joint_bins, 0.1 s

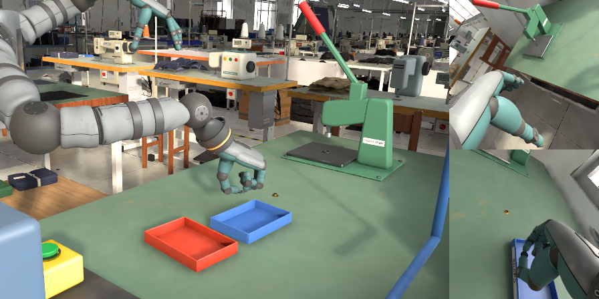R joints 38 60 -32 83 65 -54 8, 535 -356 45, 7 9 -99, 100 5 7, 2, tips 17 33 106, 18 58 108, 6 44 70, -10 41 63, -21 40 56. L joints 119 34 -82 105 -96 95 -110, 446 69 316, 0 0 -100, -100 0 0, 96, tips 15 12 123, 21 -106 124, 4 -106 125, -13 -107 122, -28 -104 102. Torso joints 678. Camera 202 -1131 380, 34 90 -27, 94 -34 4

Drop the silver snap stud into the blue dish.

126 127 129 118 131 133 120 1 128 128 128 128 128 128 128 128 128 128 128 128 128 128 128 128 128 128 128 128 128 128 255 128 128 128 128 128 128 128 128 128 128 128 128 128 128 128 128
